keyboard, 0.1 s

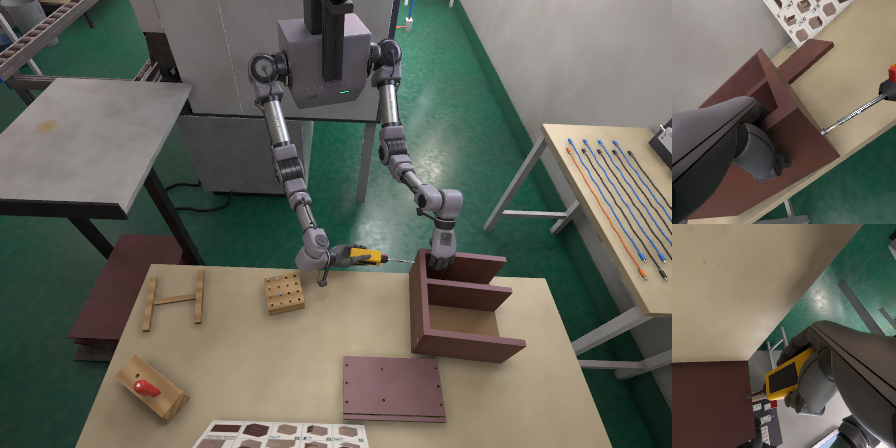R 143 1013 614, 100 -3 -5, 5 79 62, 31, tips -7 24 120, 22 64 123, 5 74 125, -14 80 122, -32 67 109. L 359 986 604, 2 100 -2, 9 1 100, 11, tips 9 -35 123, 22 -61 125, 5 -61 126, -12 -62 122, -31 -62 110. Base. Camera 1855, 3 79 61, 100 -3 0

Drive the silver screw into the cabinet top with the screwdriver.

R> s1 x15 L> x11
